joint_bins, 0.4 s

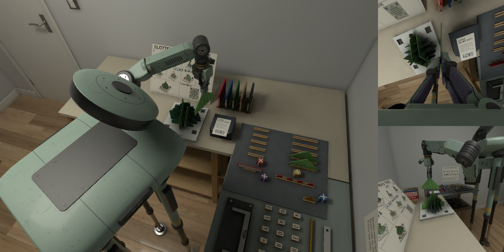R joints -72 116 64 106 56 105 -44, 618 73 265, 0 0 -100, 0 -100 0, 2. Torso joints 606. Base. Camera -85 -499 1097, 45 45 -77, 63 -77 -9

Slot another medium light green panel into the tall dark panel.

120 130 122 123 125 134 122 0 128 128 128 128
